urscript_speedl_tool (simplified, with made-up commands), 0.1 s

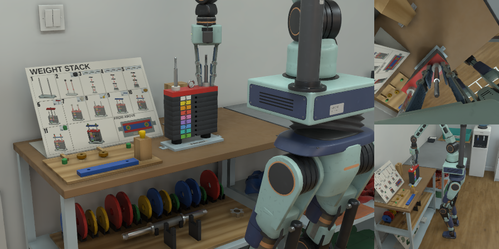R 62 301 1617, 0 100 0, 100 0 7, 27. Base. Camera 502, 0 27 96, 100 0 0

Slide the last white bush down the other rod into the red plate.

speedl(in_tool([0.006, 0.007, 0.000, -0.02, 0.02, -0.01]), a=5)
rq_move(170)
set_base([0.000, 0.000, 0.00])
